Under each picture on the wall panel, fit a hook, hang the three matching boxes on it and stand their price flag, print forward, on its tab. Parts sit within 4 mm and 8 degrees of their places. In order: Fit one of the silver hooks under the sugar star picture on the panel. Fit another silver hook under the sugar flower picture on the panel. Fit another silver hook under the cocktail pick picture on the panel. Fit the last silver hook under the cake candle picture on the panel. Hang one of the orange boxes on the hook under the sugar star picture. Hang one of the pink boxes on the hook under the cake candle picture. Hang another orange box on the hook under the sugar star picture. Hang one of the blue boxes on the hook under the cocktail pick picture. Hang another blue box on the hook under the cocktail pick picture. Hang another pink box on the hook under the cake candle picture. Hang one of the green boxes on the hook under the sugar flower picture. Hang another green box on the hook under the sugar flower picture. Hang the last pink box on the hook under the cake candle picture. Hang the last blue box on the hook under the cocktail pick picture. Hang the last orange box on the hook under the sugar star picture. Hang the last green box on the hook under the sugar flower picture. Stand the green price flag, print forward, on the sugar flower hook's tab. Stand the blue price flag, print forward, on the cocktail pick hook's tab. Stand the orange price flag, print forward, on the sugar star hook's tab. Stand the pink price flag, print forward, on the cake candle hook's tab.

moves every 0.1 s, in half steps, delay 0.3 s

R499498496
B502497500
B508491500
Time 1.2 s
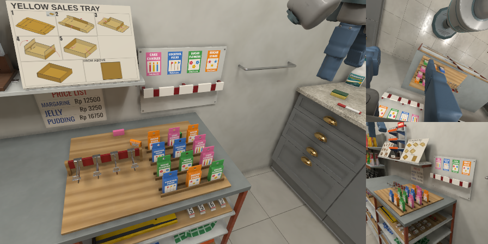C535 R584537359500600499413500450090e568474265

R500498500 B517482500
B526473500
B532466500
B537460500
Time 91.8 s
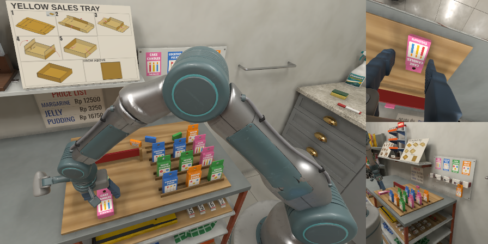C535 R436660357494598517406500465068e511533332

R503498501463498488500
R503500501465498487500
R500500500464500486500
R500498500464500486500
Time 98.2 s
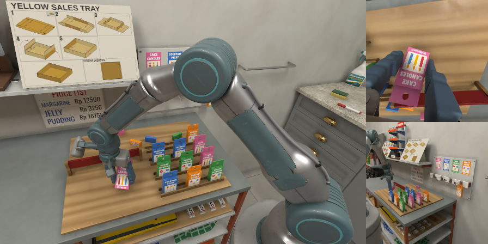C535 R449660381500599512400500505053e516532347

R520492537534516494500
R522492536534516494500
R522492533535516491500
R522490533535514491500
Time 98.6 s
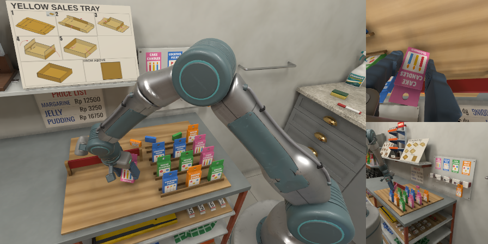C535 R452659388506593536401500516053e514532343

R522498533534514489500
R520506530529514490500
R512518518520510494500
R507522507
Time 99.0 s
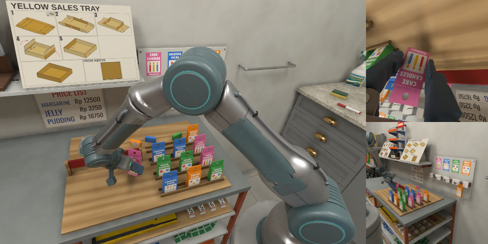C535 R456657396516581557404500527053e510536341

R504514499
hold
hold
hold
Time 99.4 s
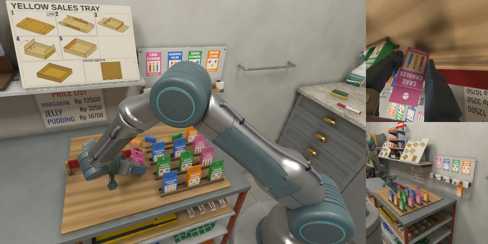C535 R459660400524571566406500534053e504543341

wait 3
R502508499
R502516499502498499500
R502512499
hold
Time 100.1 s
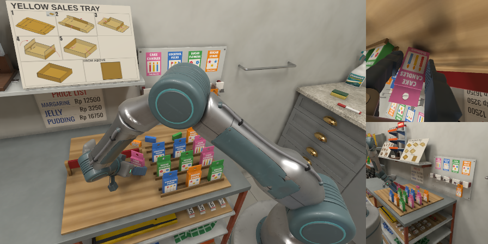C535 R459662400524571567406500534053e504544341

hold
R503498501500500500511
hold
hold
R503496498
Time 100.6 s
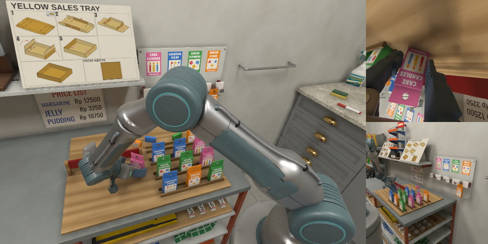C535 R459664400524570567406500533053e503546341

R502492496
R493474483
R487454470497496499500
R492450462487482492500
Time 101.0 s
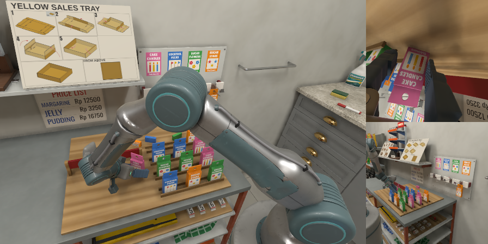C535 R459665400524570567406501533064e503546341

R504458466476466482504
R514468474469452472500
R520478479468444466500
R522480483468442463500
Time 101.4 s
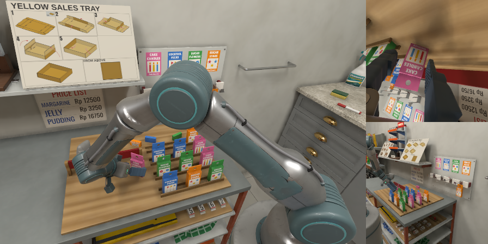C535 R457657395522572566404504527064e506540338

R525476488469440465500
R531470496468438471500
R538466503468438473500
R535464505468436478500
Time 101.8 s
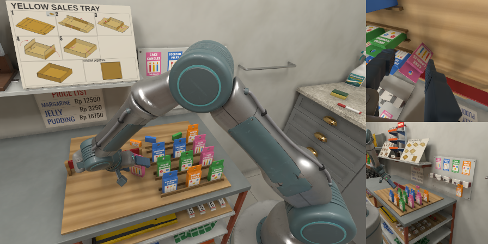C535 R459653391516581557404526491068e514531338

R531468506471434478500
R523474506475430481500
R518482505479428483500
R512486504481428486500
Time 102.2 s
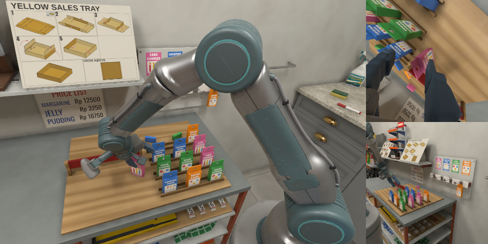C535 R467646390510591541431536437068e525521341

R508492502484428487500
R506492501486428486500
R507494500486428483500
R508494502488426482500
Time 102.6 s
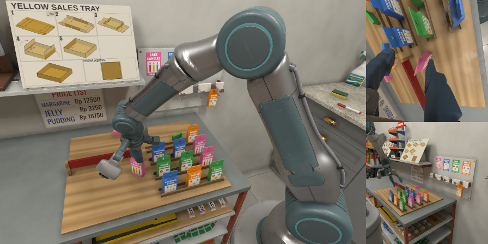C535 R470642391503596529478529407068e533517343

R508494502492426481500
R507492503495428482500
R507492503497428481500
R507492503500428478500
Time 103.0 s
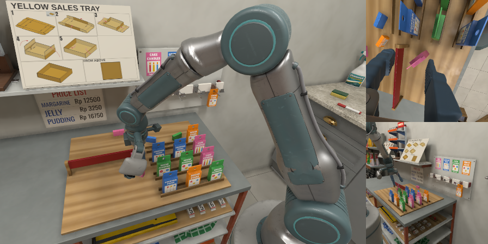C535 R471641391501598520527519405068e535516346

R507492503503430479500
R505492504504444485500
R505494504505460489500
R503496501504480495500
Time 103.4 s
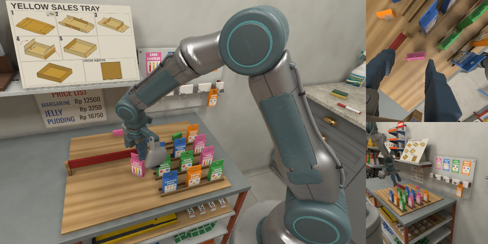C535 R472640392506598518579507439068e535517346

hold
R502498499500500500500
hold
hold
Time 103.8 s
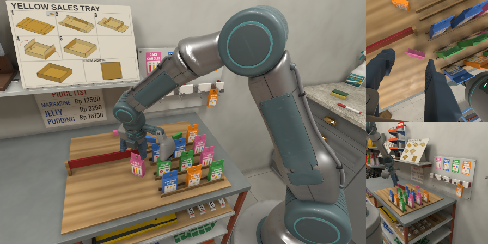C535 R472639393508597523594500467068e534517345

hold
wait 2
R503520501
R503544501
R501558502
